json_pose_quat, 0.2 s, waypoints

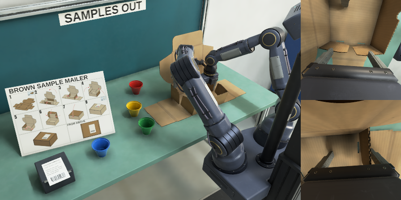R 490 -79 16, 9 0 -100, 0 -100 0, 110. L 457 121 104, -1 0 -100, -100 -1 1, 109. Base. Camera -479 917 923, 68 -44 -59, -53 -85 2
{"right": {"position": [0.490, -0.079, 0.016], "rotation": [0.000, -0.999, -0.002, -0.045], "gripper": 0.110}, "left": {"position": [0.457, 0.121, 0.104], "rotation": [0.005, 0.711, -0.703, -0.004], "gripper": 0.109}, "base": [0.000, 0.000, 0.000]}

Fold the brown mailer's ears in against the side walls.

{"right": {"position": [0.488, -0.079, 0.005], "rotation": [0.001, -0.999, -0.007, -0.042]}, "left": {"position": [0.453, 0.121, 0.095], "rotation": [0.001, 0.712, -0.703, 0.001], "gripper": 0.072}}
